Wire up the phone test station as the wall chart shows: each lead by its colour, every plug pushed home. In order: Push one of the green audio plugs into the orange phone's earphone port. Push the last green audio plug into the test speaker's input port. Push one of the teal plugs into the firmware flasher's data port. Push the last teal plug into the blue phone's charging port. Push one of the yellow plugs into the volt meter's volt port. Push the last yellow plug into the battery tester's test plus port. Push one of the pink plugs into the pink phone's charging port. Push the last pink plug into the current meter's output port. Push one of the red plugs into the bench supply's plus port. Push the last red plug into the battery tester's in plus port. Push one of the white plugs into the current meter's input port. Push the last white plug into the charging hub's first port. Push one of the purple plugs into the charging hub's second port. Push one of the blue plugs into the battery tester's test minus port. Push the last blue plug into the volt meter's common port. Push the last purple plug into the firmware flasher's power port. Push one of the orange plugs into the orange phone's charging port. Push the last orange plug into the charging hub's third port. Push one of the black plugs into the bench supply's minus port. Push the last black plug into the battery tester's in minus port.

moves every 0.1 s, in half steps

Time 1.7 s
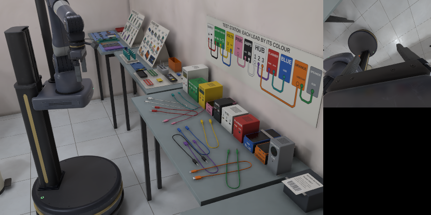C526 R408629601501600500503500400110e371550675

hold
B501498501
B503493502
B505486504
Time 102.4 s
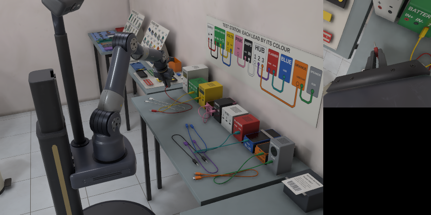C526 R505690710522591535584500446010e457598620

R515498537502560499500
R516496539500560500500
R519498540500558500500
R525502541502558499500
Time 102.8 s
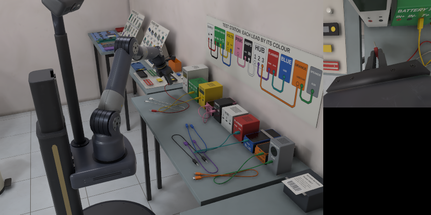C526 R509690719535591521553499415010e457606631

R530508543502554499500
R538518545502536499500
R546526538500516500500
R540526525
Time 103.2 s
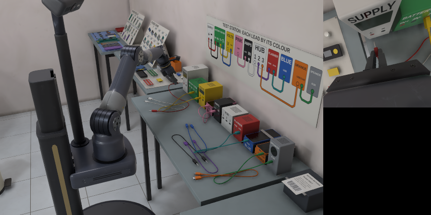C526 R518695728539591512532499405010e461620643

R526518512
R511506503
hold
hold
hold
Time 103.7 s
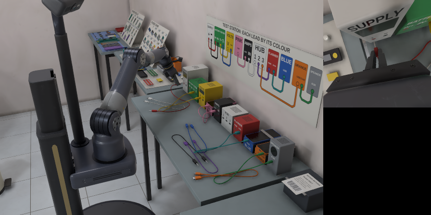C526 R520697729539591513533499406010e464624645

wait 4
R503498498
R507498500
R513498502502500499500
R516498504
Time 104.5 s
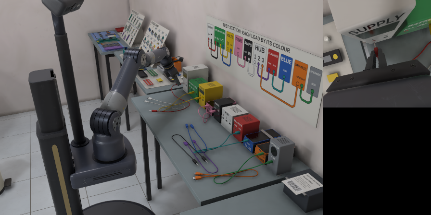C526 R522697729539591513533500406010e464625645

R518498503
R519498505502498499500
R526500508505498492500
R527500510504500488500
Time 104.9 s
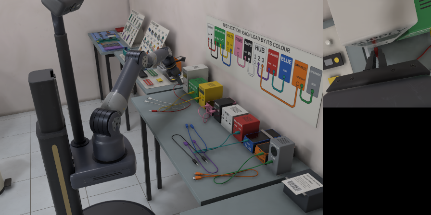C526 R525697730540590514533500406010e466627646

R524498509500500500500
R517494506497500511500
R516496504501500502500
R516500504505498490500
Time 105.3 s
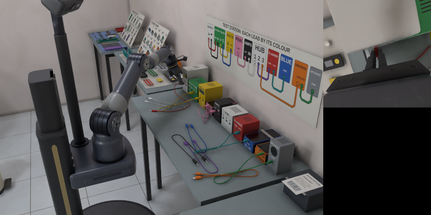C526 R526696730537592512533499405010e468631648

hold
hold
hold
R505498501
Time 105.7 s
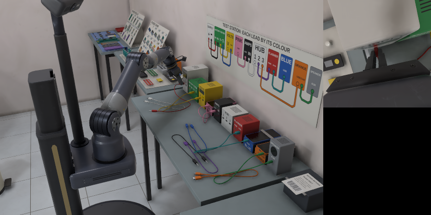C526 R526697730539591513533499406010e467630647

R496498498
R493498497
hold
hold
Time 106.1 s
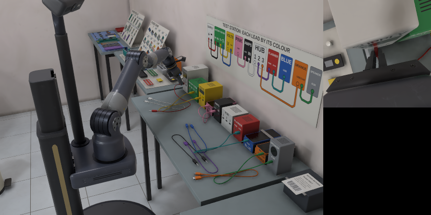C526 R526697730541590514533500406010e466627646

R496498498500500500510
R496498498500500500507
hold
R498496497
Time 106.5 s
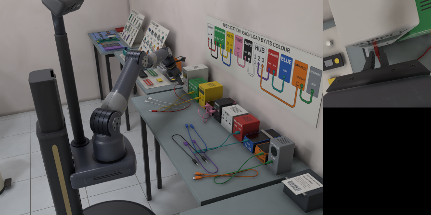C526 R525697730541590514533500406017e466627646

R498494497
R496480498
R491462493
R481444476500494500500
